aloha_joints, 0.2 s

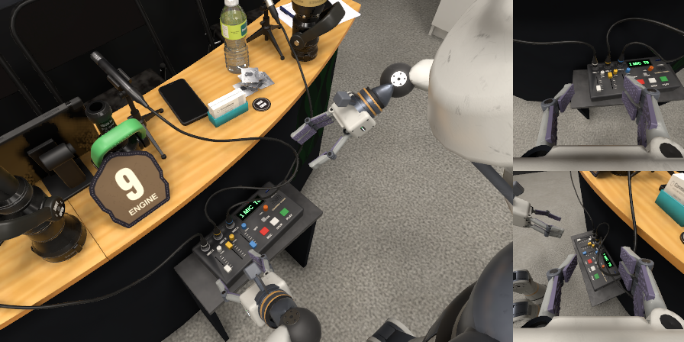R joints 88 63 91 101 -57 -33 121, 462 -151 293, 29 75 -59, 93 -36 0, 71. L joints 49 43 96 123 -18 76 87, 392 126 169, 79 -6 -61, -8 -100 0, 80. Torso joints 400. Camera 155 253 925, 44 -36 -82, -67 -74 -3
[0.852, 0.750, 1.667, 2.147, -0.317, 1.324, 1.510, 0.67, 1.532, 1.107, 1.582, 1.770, -0.993, -0.575, 2.113, 0.59, 0.400]

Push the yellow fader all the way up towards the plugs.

done
